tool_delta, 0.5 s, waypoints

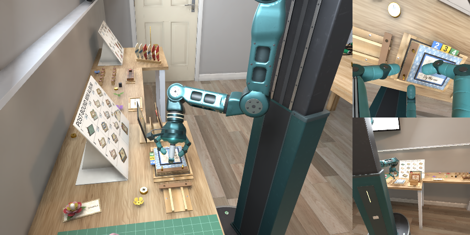R -12 633 761, -8 100 1, 3 -1 100, 51, tips 0 -32 138, 26 15 137, -34 19 146. Base. Camera 709, 1 52 86, 100 -1 0

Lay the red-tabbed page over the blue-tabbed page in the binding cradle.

R531547455517518536474t500507499i488493500m517490491 B500500500
